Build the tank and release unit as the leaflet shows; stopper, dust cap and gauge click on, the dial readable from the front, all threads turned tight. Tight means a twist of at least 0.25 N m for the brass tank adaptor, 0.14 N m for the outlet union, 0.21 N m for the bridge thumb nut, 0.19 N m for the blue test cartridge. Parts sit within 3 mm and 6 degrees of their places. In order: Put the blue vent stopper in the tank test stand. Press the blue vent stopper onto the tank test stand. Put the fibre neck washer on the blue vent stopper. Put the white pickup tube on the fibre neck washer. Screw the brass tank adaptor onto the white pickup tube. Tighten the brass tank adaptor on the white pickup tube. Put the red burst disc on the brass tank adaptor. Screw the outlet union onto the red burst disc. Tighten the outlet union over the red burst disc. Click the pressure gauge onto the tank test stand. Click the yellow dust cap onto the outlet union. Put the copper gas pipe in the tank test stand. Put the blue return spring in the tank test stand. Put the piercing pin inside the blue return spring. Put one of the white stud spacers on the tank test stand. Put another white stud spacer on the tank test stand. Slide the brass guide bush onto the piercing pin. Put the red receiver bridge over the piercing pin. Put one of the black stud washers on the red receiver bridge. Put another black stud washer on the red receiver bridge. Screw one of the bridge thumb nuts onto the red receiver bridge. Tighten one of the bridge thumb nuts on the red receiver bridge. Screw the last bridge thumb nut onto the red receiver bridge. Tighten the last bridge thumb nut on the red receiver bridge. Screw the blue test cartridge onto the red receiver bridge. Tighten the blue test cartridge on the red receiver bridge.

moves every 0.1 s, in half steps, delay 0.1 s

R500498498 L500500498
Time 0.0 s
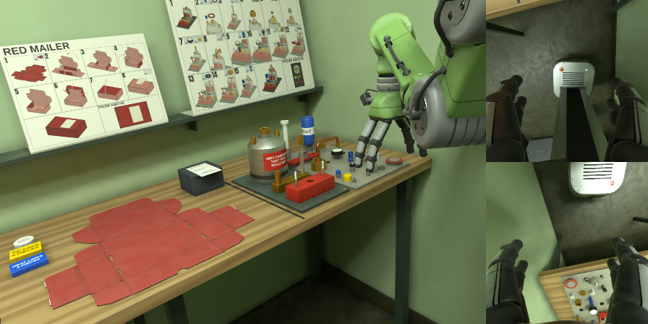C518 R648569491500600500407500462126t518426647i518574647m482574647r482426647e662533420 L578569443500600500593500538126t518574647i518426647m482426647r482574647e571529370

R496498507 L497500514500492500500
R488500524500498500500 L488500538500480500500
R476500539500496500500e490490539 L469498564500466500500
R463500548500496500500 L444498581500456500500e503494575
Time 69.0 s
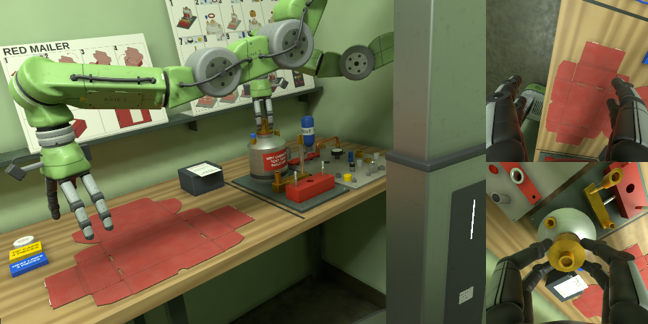C518 R513565546500600500484500401039t519472646i518527646m482526646r482474645e585524523 L417569407500600500426500568126t518574647i518426647m482426647r482574647e488511439

R506498500500616500500
R506498500500616500500
R507498498500618500500
R507498498500618500500
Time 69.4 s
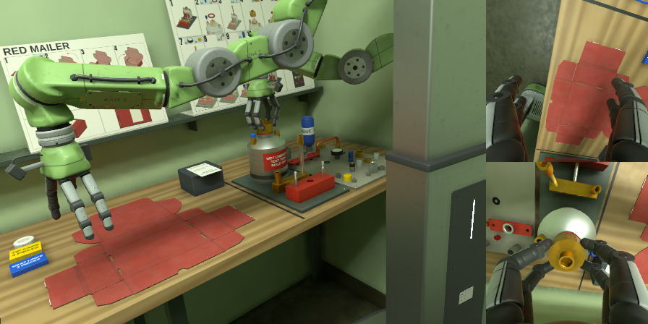C518 R513565546500600500417500445039t519472646i518527646m482526646r482474645e584526523 L417569407500600500426500568126t518574647i518426647m482426647r482574647e488511439

R505498497500616500500
R505498497500616500500
R505498497500616500500
R505498497499616502500
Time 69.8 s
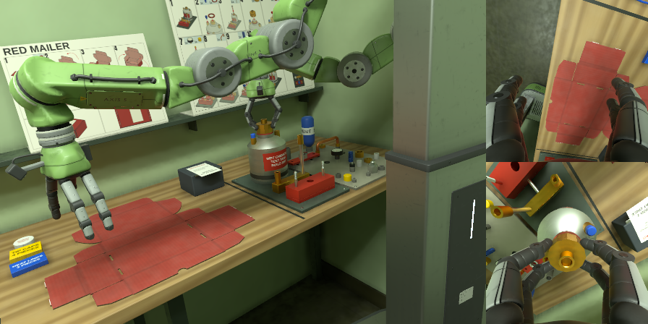C518 R513565546500600500403500525039t519472646i518527646m482526646r482474645e583528523 L417569407500600500426500568126t518574647i518426647m482426647r482574647e488511439

R505498497499616502500
R505498497500616500500
R503498497500608500500
R503498497500570500500
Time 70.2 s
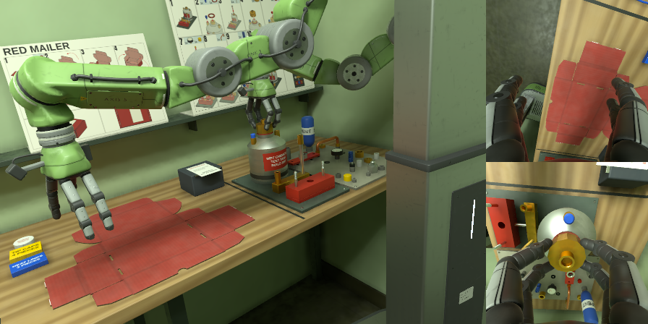C518 R514566546500600500452500588039t519472646i518527646m482526646r482474645e583530524 L417569407500600500426500568126t518574647i518426647m482426647r482574647e488511439

R503498497500528500500
hold
hold
Rt499516495i501476492m501477492r501523492
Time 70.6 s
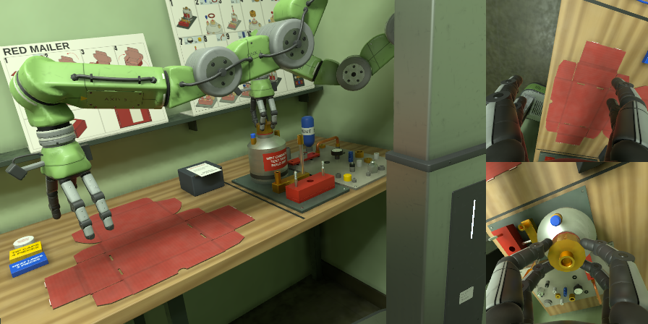C518 R514566546500600500472500596039t519472646i518527646m482526646r482474645e583530524 L417569407500600500426500568126t518574647i518426647m482426647r482574647e488511439

R503498497500496500500t500505499i500492498m500492498r500508498
R503498497500494500500t500499500i500501500m500501500r500499500
R502498499500488500500t500499500r500499500
R502498499499454502500t500498500i500501500m500501500r500499500
R502498499499416502500t500498500i500501500m500501500r500498500
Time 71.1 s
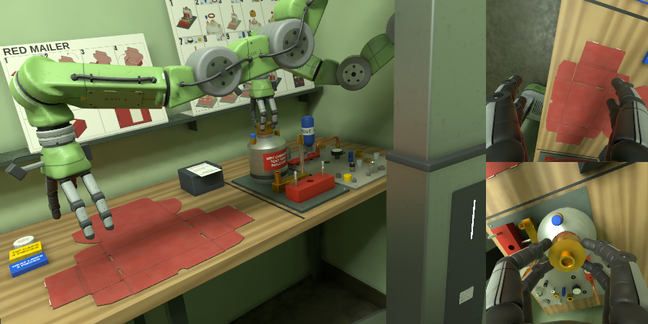C518 R514566546500600500465500594043t519470646i518529646m482528646r482472646e583530524 L417569407500600500426500568126t518574647i518426647m482426647r482574647e488511439

R502498499500396500500t500495500i500505500m500506500r500494500
R504498499500392500500i500505500m500507500r500493500
R504498499500392500500t499497501m500507501r500494501
R504498499502392501500m500503501r500497501
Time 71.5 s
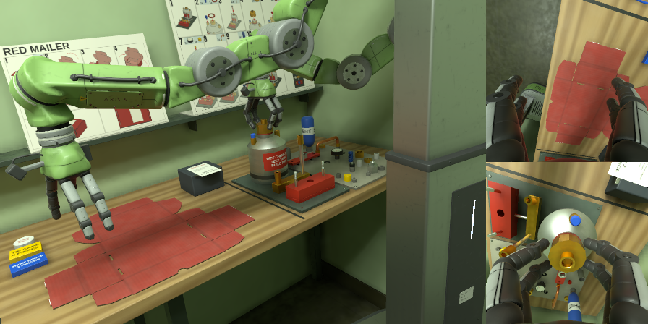C518 R514565546500600500411500547052t519466646i518534646m482534646r482466646e583529524 L417569407500600500426500568126t518574647i518426647m482426647r482574647e488511439

R502498499500392500500
R502498499500394500500i500501501m500499500
R502498499500394500500r500501500
R504498499502392501500
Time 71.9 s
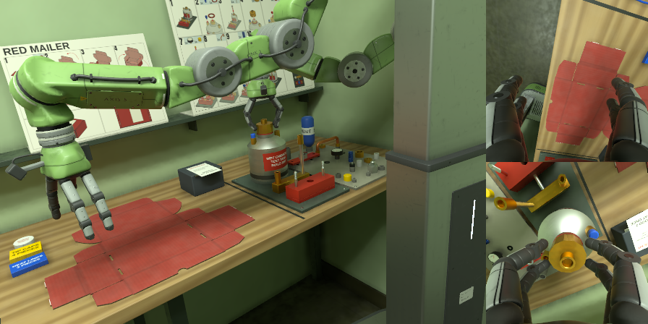C518 R513565546500600500404500473054t518465647i518535647m482536647r482464647e584527523 L417569407500600500426500568126t518574647i518426647m482426647r482574647e488511439

R504498499500392500500
R502498499500400500500
R502498499500436500500
R502498499500474500500
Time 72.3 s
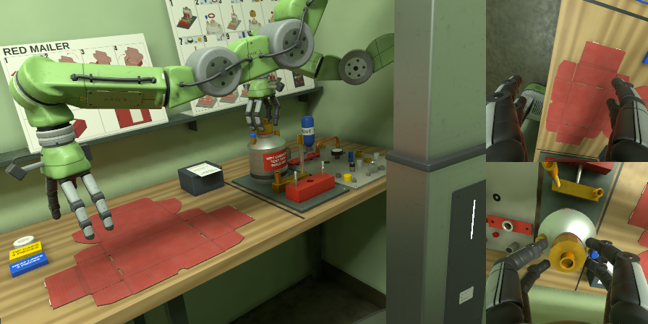C518 R514565546500600500446500416055t518465647i518535647m482536647r482464647e584525523 L417569407500600500426500568126t518574647i518426647m482426647r482574647e488511439

hold
hold
hold
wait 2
R502500499
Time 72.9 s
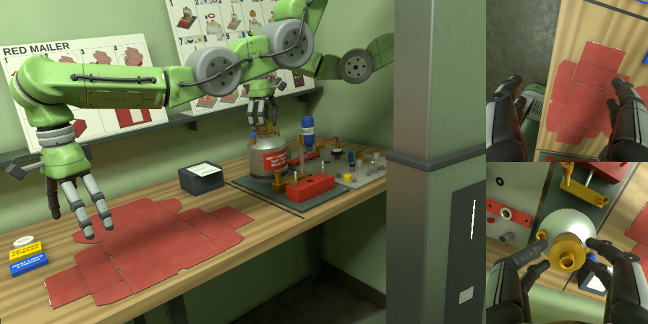C518 R514565546500600500450500414055t518465647i518535647m482536647r482464647e584525523 L417569407500600500426500568126t518574647i518426647m482426647r482574647e488511439

hold
hold
hold
R504498499502502501500t500505500i500494500m500494500r500506500
Ri500490500m500489500r500510500
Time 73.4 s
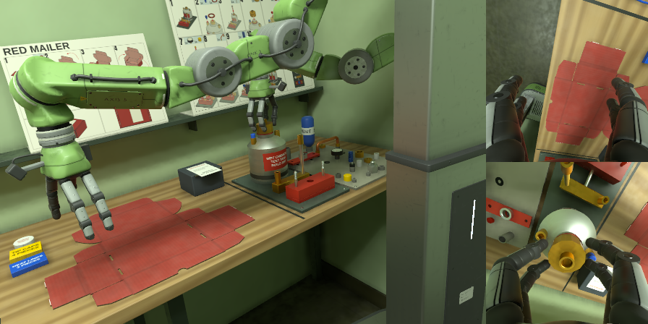C518 R513566546500600500449500414052t518466647i518534647m482534647r482466647e584525523 L417569407500600500426500568126t518574647i518426647m482426647r482574647e488511439

R502498499500504500500t500505500i500494500m500495500r500505500
R502498499500506500500t500505500i500494500m500495500r500505500
R502500499500506500500t500501500i500498500m500498500r500502500
R504500499500510500500t500506498i500489497m500488497r500511497
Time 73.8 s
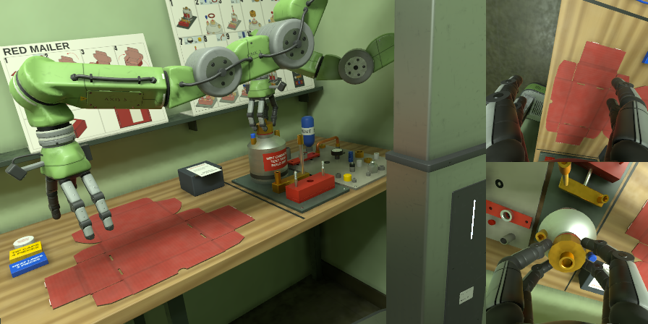C518 R513566546500600500446500416041t518471647i518528647m482529647r482471647e584525523 L417569407500600500426500568126t518574647i518426647m482426647r482574647e488511439

R504498499500532500500t500515495i500477492m500476492r500523492
R502498499500556500500t500522492i500467486m500467486r500533487
R502498499499570502500i500468487
R504496499499572502500i500470488m500470488r500531488
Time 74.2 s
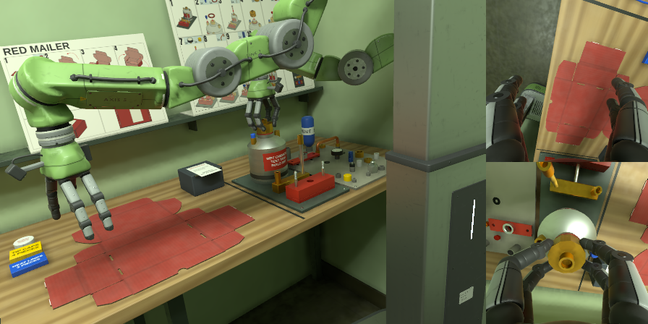C518 R513566546500600500422500438036t519474646i518525646m482526646r482473646e584526523 L417569407500600500426500568126t518574647i518426647m482426647r482574647e488511439

R504496499500562500500t500519494i500471489r500530489
R504496499500548500500m500471489r500529489
R504496499500542500500t499518494i500472489
R504496499500540500500t499517494m500472489r500528489
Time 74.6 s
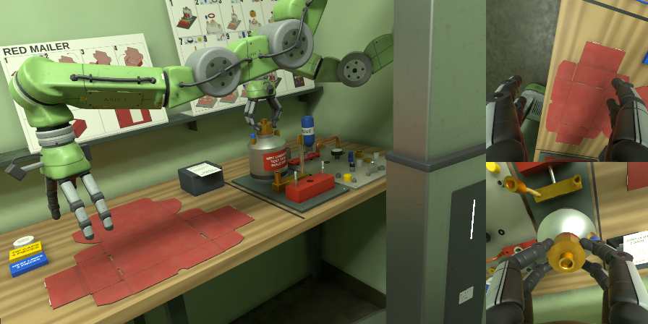C518 R513566546500600500404500471036t519474646i518526646m482526646r482473646e584527523 L417569407500600500426500568126t518574647i518426647m482426647r482574647e488511439

R504496499500540500500i500473490m500473490r500528490
R504496499501538502500r500527490
R504496499501538502500
R504496499500540500500
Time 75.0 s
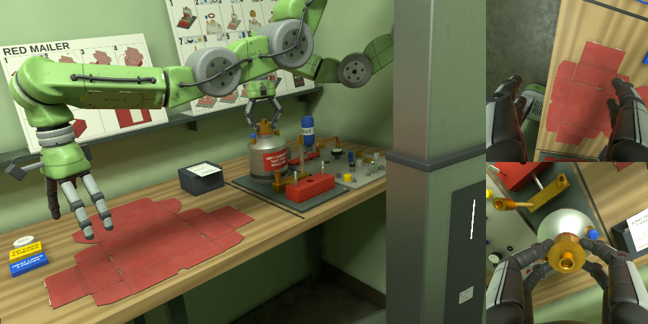C518 R513566546500600501400500498036t519474646i518526646m482527646r482473646e584528523 L417569407500600500426500568126t518574647i518426647m482426647r482574647e488511439

R504496499500540500500
R504496499500540500500
R504496499500540500500
R504496499500542500500
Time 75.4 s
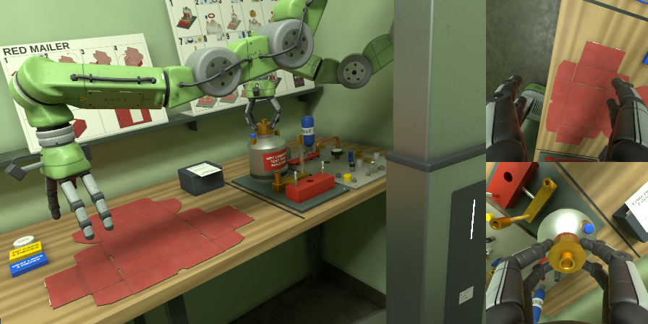C518 R513566546500600500403500526036t518474646i518526646m482527646r482474646e583529523 L417569407500600500426500568126t518574647i518426647m482426647r482574647e488511439

R504496499499542502500
R504496499499542502500m500471489r500527490
R504498499500496500500
hold
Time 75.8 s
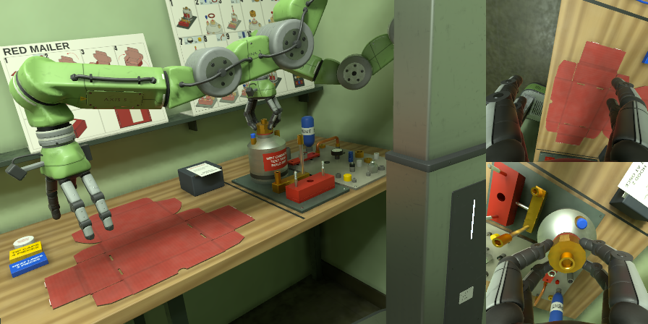C518 R513566546500600500409500541036t518473646i518526646m482527646r482474646e583529524 L417569407500600500426500568126t518574647i518426647m482426647r482574647e488511439

Rt500518494i500472489r500528490
hold
hold
Rt499515495i500475491m500475491r500525491
